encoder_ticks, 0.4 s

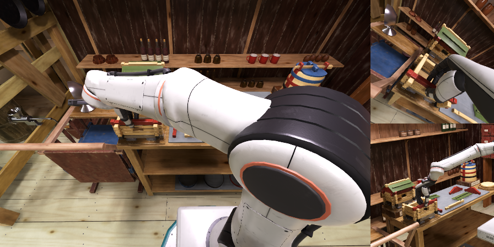R joints -51 4 106 -53 59 54, 484 385 143, 1 0 -100, 100 1 1, 21, tips 22 45 177, 34 87 178, 9 88 178, -15 61 80, -31 59 73. Torso joints 369. Base. Camera 20 157 634, 67 -1 -74, -1 -100 0
1464,2093,3258,1442,2720,2666,21,22,45,177,34,87,178,9,88,178,-15,61,80,-31,59,73,369,0,0,2048

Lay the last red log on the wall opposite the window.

1466,2086,3247,1446,2735,2647,25,22,43,177,34,89,178,9,89,178,-14,56,90,-30,56,82,369,0,0,2048
